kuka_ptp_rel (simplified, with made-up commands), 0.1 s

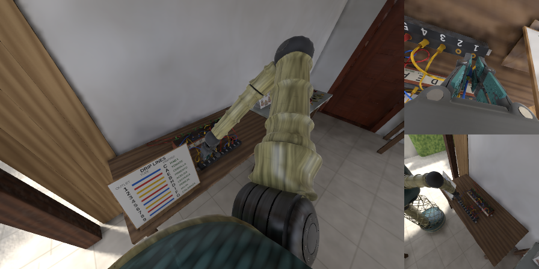R joints 144 57 -13 128 -132 -28 86, 514 -497 122, 28 -3 -96, 13 99 0, 12. Torso joints 802. Base. Head -45 42. Camera 109 -64 858, 52 -53 -67, -71 -70 0

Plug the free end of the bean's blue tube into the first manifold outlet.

PTP_REL {A1 -0.57, A2 0.18, A3 0.94, A4 -0.23, A5 -0.46, A6 -0.37, A7 0.42}
GRIP(0.0)
